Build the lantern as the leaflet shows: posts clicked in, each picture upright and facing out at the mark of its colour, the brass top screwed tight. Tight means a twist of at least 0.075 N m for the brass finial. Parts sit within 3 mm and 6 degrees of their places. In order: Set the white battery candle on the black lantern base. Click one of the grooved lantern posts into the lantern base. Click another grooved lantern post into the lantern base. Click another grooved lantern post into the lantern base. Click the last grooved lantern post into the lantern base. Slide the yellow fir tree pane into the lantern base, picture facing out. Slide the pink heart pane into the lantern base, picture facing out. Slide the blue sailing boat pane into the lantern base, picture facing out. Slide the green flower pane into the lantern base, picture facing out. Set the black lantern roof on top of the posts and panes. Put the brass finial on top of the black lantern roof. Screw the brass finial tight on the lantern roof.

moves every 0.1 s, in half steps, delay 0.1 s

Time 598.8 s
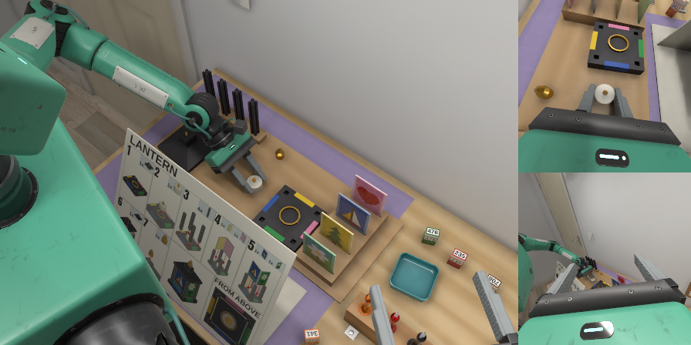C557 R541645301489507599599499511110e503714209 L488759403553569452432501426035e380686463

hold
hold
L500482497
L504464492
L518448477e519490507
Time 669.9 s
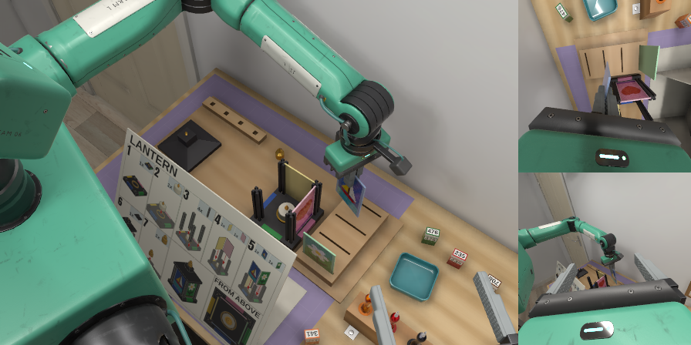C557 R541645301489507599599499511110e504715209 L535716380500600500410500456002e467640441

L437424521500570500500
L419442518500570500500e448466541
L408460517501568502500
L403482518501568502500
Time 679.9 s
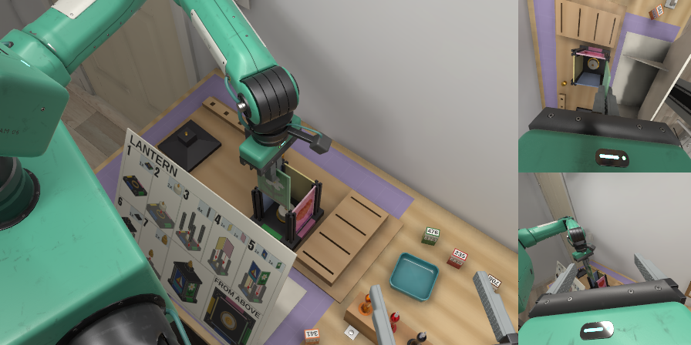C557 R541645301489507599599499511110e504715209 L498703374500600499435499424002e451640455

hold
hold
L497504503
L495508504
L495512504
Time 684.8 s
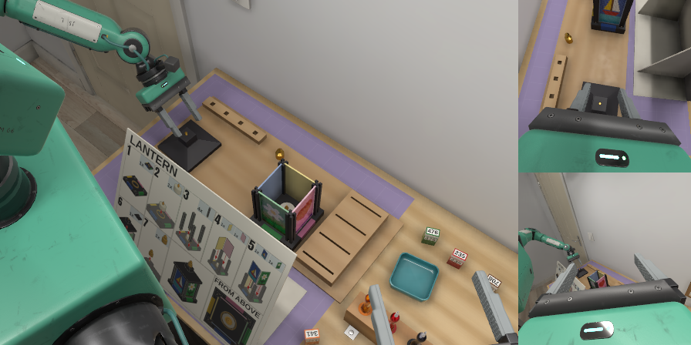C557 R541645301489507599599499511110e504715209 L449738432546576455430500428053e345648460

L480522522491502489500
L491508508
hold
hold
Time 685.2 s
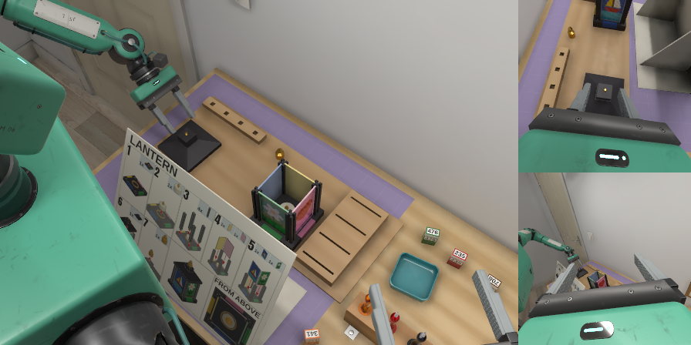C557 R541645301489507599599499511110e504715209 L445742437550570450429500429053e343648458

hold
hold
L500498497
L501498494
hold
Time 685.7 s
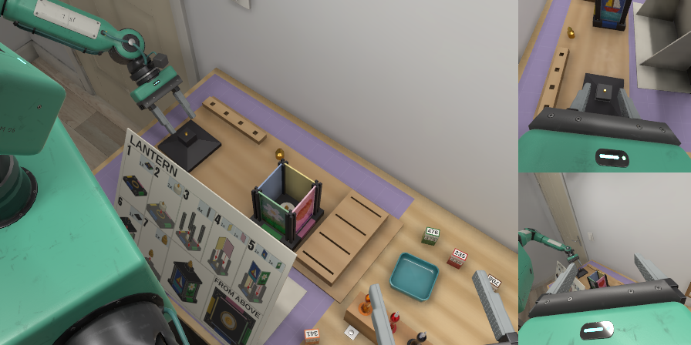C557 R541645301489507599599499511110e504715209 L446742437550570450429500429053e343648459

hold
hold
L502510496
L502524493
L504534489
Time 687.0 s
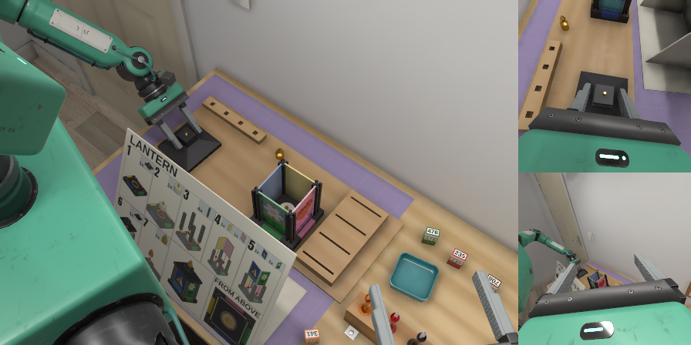C557 R541645301489507599599499511110e504715209 L448752433550570450429500429053e350652462

L499500498500500500460
L499498498500500500490
L499498498500500500490
L499498498500500500490
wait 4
L500478497
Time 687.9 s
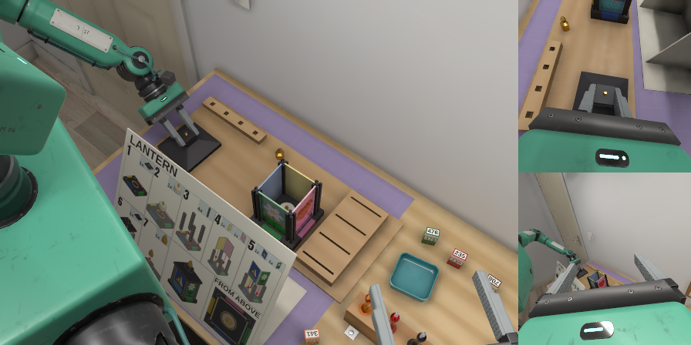C557 R541645301489507599599499511110e504715209 L448752433550570449429500429033e350653462

L505456493
L522436479
L539424462
L551420455
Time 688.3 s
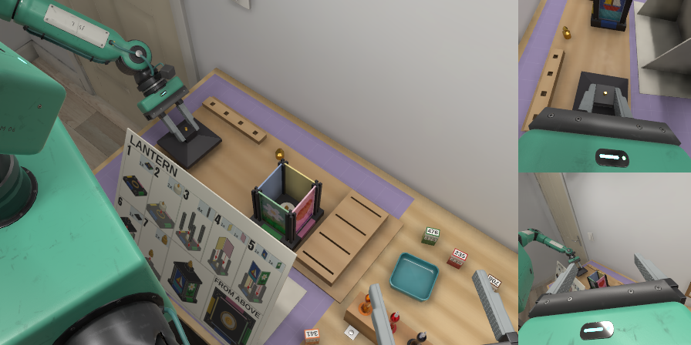C557 R541645301489507599599499511110e504715209 L450745432550570449429500429033e348651461

L556424451502498499500
L563430448500496500500
L568436444499494498500e549498524
L570440444499492498500e564494527
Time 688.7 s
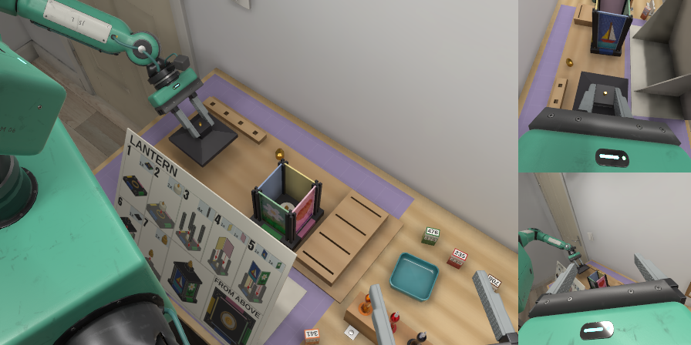C557 R541645301489507599599499511110e504715209 L462729422551570451430500428033e351650463

L573442444499490498500
L572444443
L574448441499496498500
L576466442
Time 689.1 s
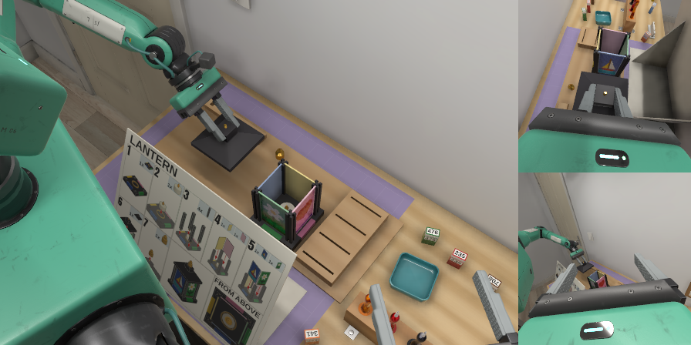C557 R541645301489507599599499511110e504715209 L478717410554570453434500425033e366649469

L576486444
L562502456
L543510470e566506505
L518508485
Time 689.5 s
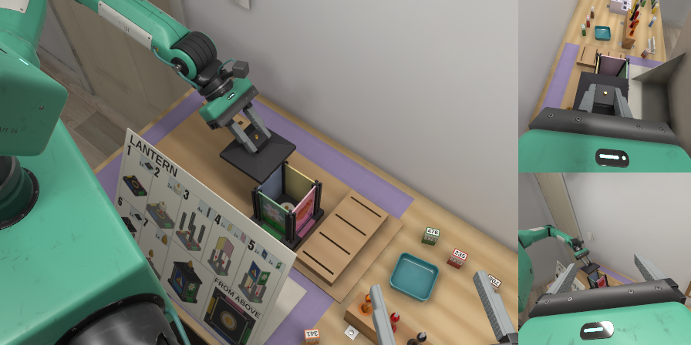C557 R541645301489507599599499511110e504715209 L494713399554570453435500424033e388650472

L503502495
L496498498
hold
hold
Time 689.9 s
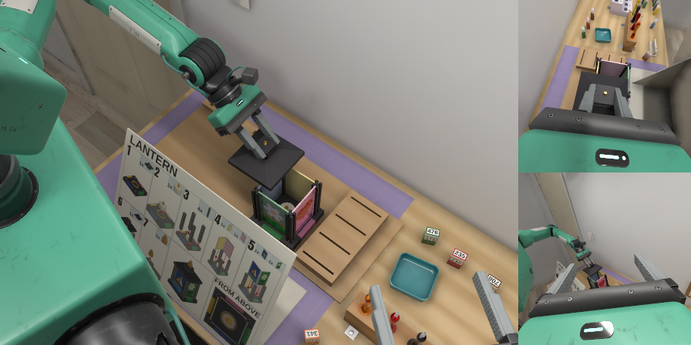C557 R541645301489507599599499511110e503715209 L497714397555570453435500424033e393650473

hold
L498498501
L497498503
hold
hold
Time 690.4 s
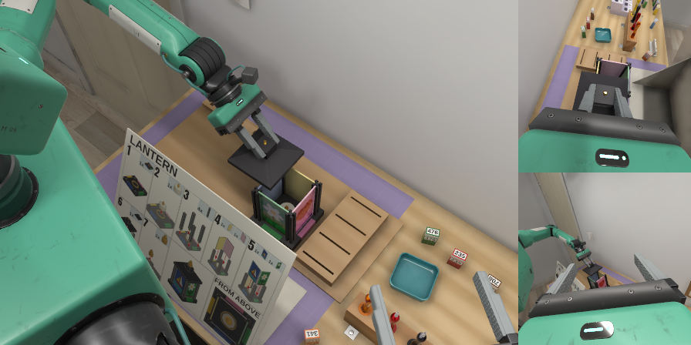C557 R541645301489507599599499511110e503715209 L497714397555570453435500424033e392650473

hold
L509500480
L522500461
L530502446
L535502442
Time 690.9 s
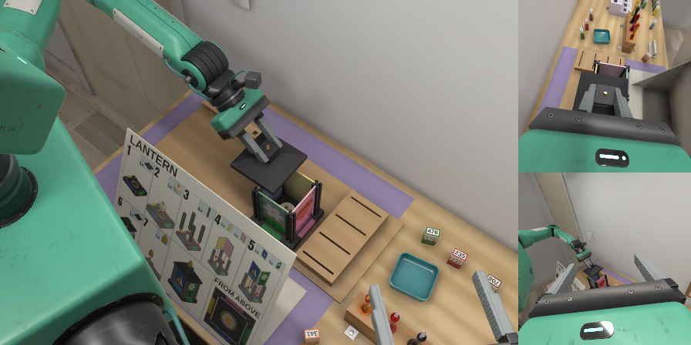C557 R541645301489507599599499511110e503715209 L499715393555570453435500424033e397652472

L530500446e568518491
L524500454e555518491
L512504474e533512493
L502510493e510510497
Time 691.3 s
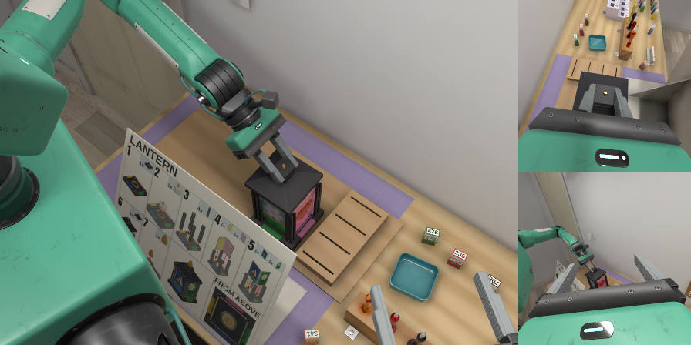C557 R541645301489507599599499511110e504715209 L506715382555570454435500424033e411656471

L498514501e502510499
L496514501e500512497
L497514500e502508499
L497512500e502506499
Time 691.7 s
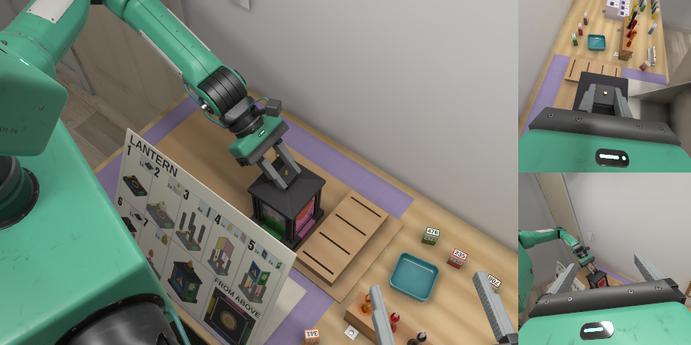C557 R541645301489507599599499511110e504715209 L506718381555570453435500424033e412659470

L497508500e502506499
Le498502501
hold
hold
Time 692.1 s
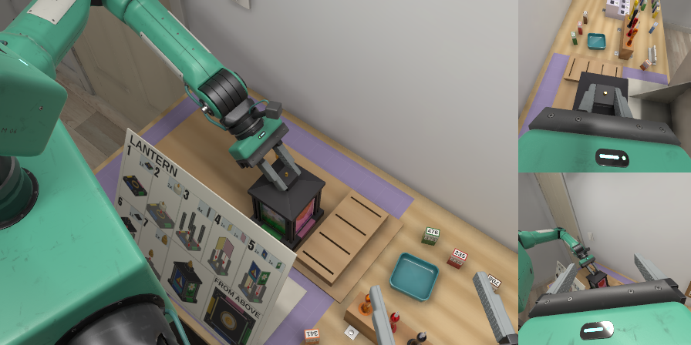C557 R541645300489507599599499511110e504715209 L507720381555570453435500424033e412659470

L497504500502500499519
hold
hold
L497498500499500498500
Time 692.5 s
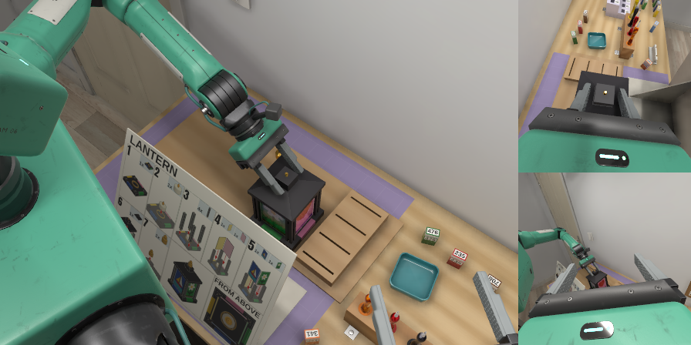C557 R541645301489507599599499511110e504715209 L507720381555570454435501424052e412659470

L493490504
L483478511
L472464523500498500500
L461456538503496503500e446454514
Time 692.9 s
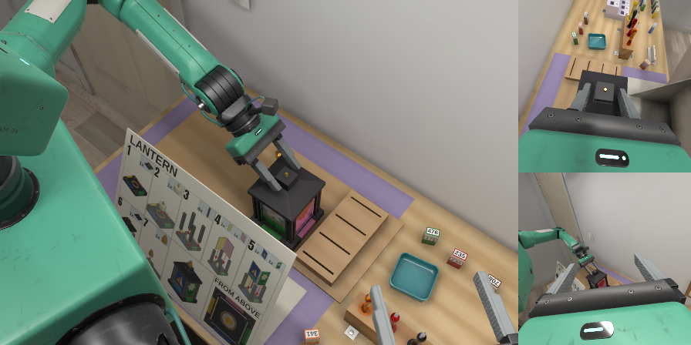C557 R541645301489507599599499511110e504715209 L505717383555569454435501424052e410658471

L456470557508490509496e442456509
L459500573515480521500e457468505
L470532582520472530497e481482503
L481554583521466535500e512492498
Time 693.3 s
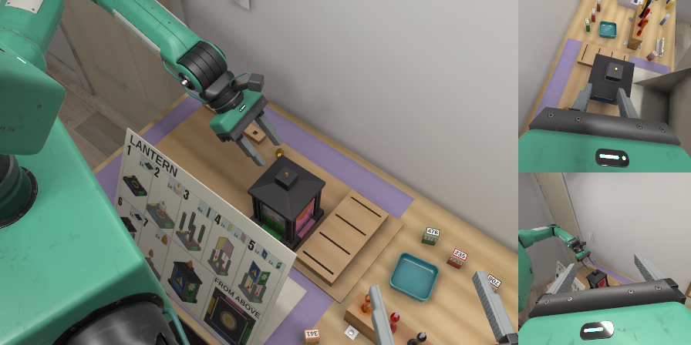C557 R541645301489507599599499511110e503714209 L496714396552578465444500417045e399650472

L495566582519464539497
L506572576518464540500
L514574569516464541500
L518576563513464541500
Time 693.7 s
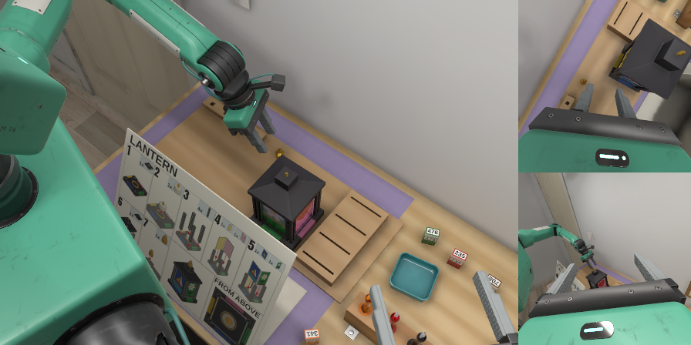C557 R541645301489507599599499511110e503714209 L496729413533594488467500405042e404650472

L518574553509466539500e588512481
L516568541507472536500
L514558530505478527497
L511546519503484519500
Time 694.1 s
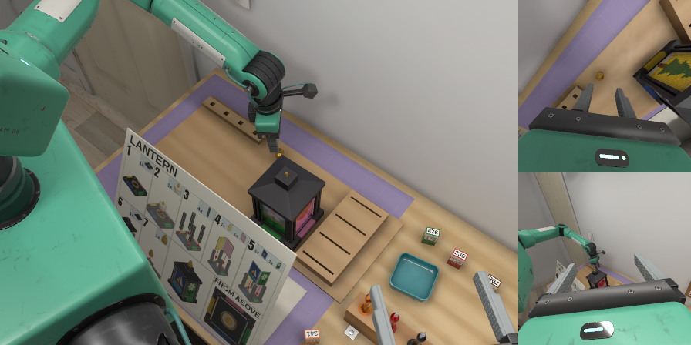C557 R541645301489507599599499511110e504715209 L500744424506600499490500401042e421653469

L506530511501492510500
L502512506
hold
L497498500502500499500
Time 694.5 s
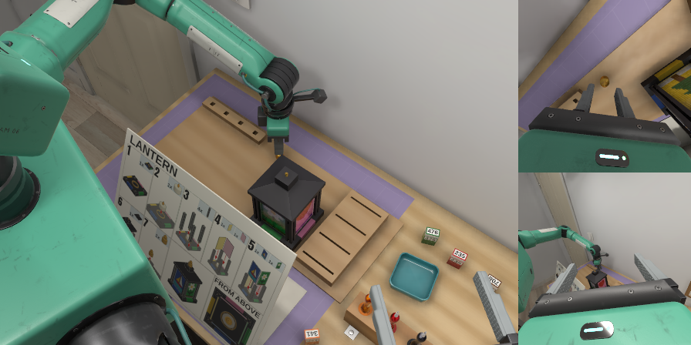C557 R541645301489507599599499511110e504715209 L502750426500600499495499400039e427656466

hold
hold
hold
L500512500
L500526500
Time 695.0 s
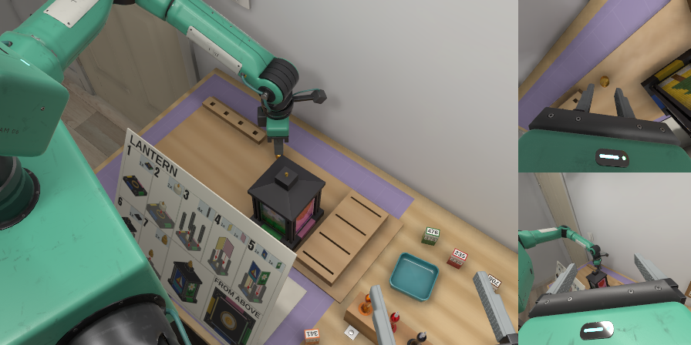C557 R541645301489507599599499511110e504715209 L502750426500600500495500400039e427656466

L500536500
L500538500
L497536500
L497528500
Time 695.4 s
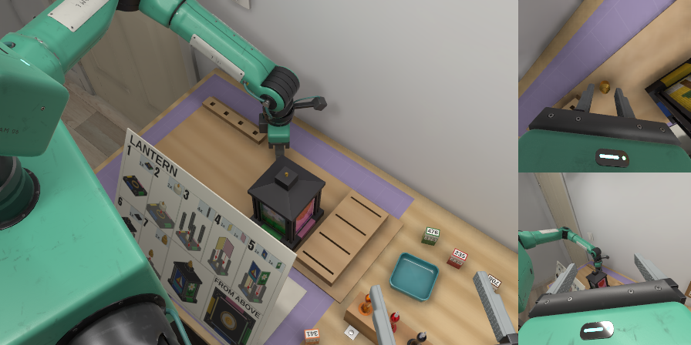C557 R541645301489507599599499511110e504715209 L502757426500600500495500400039e429660465

L498516501
hold
hold
L497496500500500500461
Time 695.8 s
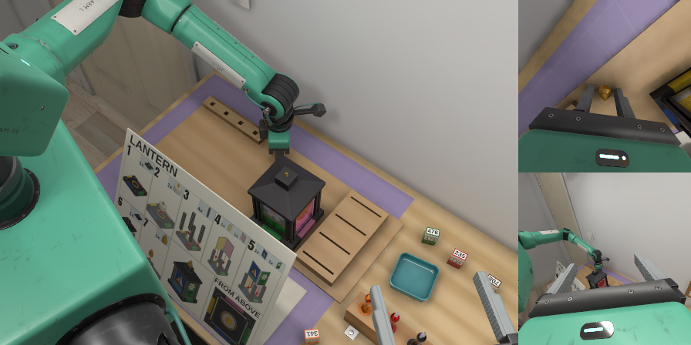C557 R541645301489507599599499511110e504715209 L502761426500600500495500400039e429663465

hold
hold
hold
hold
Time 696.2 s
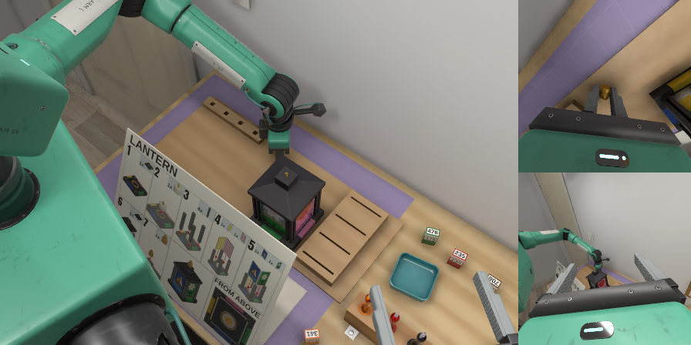C557 R541645301489507599599499511110e504715209 L502761426500600500495500400021e429662465

hold
L499480498500498500500
L497460497500494500500
L495446494500482500500e495470507
L491442486500466500500
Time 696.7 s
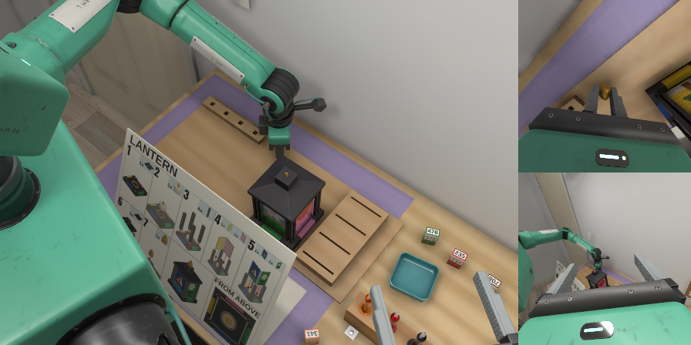C557 R541645301489507599599499511110e504715209 L502756426500600500499500400021e429661465

L489430481500450500500
L488418476500440500500
L485412473498434501500
L487410469497432500500
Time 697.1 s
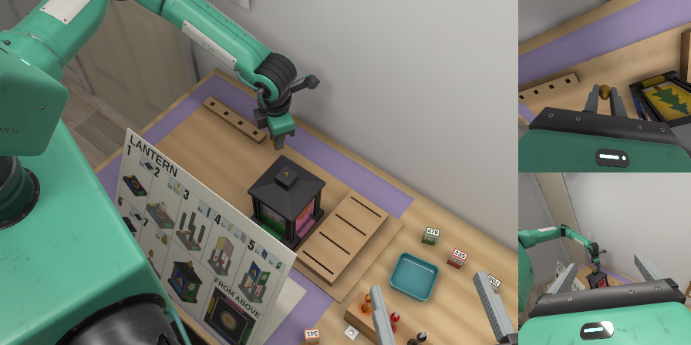C557 R541645301489507599599499511110e504715209 L500740421500600500537500407021e426654467

L487410466500430500500e495464504
Re501498502 L489412462500430500500e507458499
L492418452498430501500
L497426443498430501500
